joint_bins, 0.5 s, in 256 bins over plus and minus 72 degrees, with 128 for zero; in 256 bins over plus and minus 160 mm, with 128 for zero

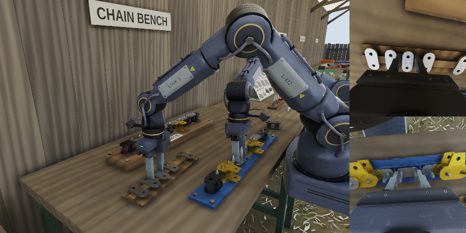R joints -26 70 47 88 -55 68 -87, 300 197 39, -10 5 -99, -1 100 5, 48. L joints 32 35 8 85 -28 55 -6, 478 439 30, 0 0 -100, 7 -100 0, 37. Torso joints 507. Base. Camera 33 902 397, 59 -76 -28, -79 -61 -2

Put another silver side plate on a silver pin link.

121 127 123 129 123 129 135 89 128 128 128 128 128 128 128 1 128 128 128 128
